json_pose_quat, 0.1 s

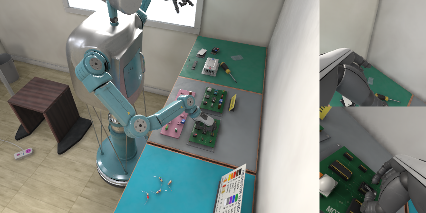R 548 -63 10, 6 1 -100, 100 -3 6, 12, tips 17 28 107, 18 66 109, 6 44 67. L 263 478 398, 73 -38 -57, -49 -87 -5, 72, tips 15 12 123, 16 -106 124, 6 -44 75. Base. Camera 594 -904 1020, -23 66 -72, 94 33 0
{"right": {"position": [0.548, -0.063, 0.010], "rotation": [0.017, 0.716, 0.697, 0.024], "gripper": 0.012, "thumb": [0.017, 0.028, 0.107], "index": [0.018, 0.066, 0.109], "middle": [0.006, 0.044, 0.067]}, "left": {"position": [0.263, 0.478, 0.398], "rotation": [0.095, 0.854, -0.235, 0.455], "gripper": 0.072, "thumb": [0.015, 0.012, 0.123], "index": [0.016, -0.106, 0.124], "middle": [0.006, -0.044, 0.075]}, "base": [0.000, 0.000, 0.000]}

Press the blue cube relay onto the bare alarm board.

{"right": {"position": [0.548, -0.065, 0.041], "rotation": [0.017, 0.716, 0.698, 0.025], "gripper": 0.011, "index": [0.018, 0.065, 0.108], "middle": [0.006, 0.044, 0.073]}, "left": {"gripper": 0.071, "index": [0.015, -0.106, 0.124], "middle": [0.006, -0.043, 0.075]}}
